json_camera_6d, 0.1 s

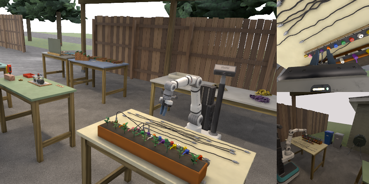R 189 170 1617, -23 96 18, 51 28 -81, 25. Base. Camera 816, 6 -96 -29
{"arm": {"position": [0.189, 0.170, 1.617], "rotation": [0.829, 0.094, 0.552, 0.510, 0.281, -0.813], "gripper": 0.025}, "base": [0.000, 0.000, 0.000]}

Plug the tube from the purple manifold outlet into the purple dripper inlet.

{"arm": {"position": [0.232, 0.189, 1.590], "rotation": [0.895, -0.029, 0.445, 0.434, 0.285, -0.855], "gripper": 0.025}, "base": [0.000, 0.000, 0.000]}
